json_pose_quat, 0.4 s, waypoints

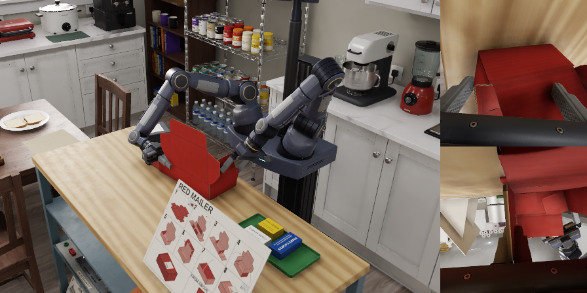R 555 -106 64, -8 98 -18, -100 -9 -1, 3. L 408 109 89, 46 -35 -81, 89 17 43, 110. Base. Camera 1497 1282 1075, -58 -66 -48, -76 65 2
{"right": {"position": [0.555, -0.106, 0.064], "rotation": [0.436, -0.570, 0.516, 0.467], "gripper": 0.003}, "left": {"position": [0.408, 0.109, 0.089], "rotation": [0.304, 0.642, 0.703, 0.027], "gripper": 0.110}, "base": [0.000, 0.000, 0.000]}

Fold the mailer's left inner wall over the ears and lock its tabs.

{"right": {"position": [0.555, -0.106, 0.062], "rotation": [0.438, -0.571, 0.515, 0.465], "gripper": 0.000}, "left": {"position": [0.418, 0.103, 0.088], "rotation": [0.268, 0.679, 0.683, 0.021]}, "base": [0.000, 0.000, 0.001]}
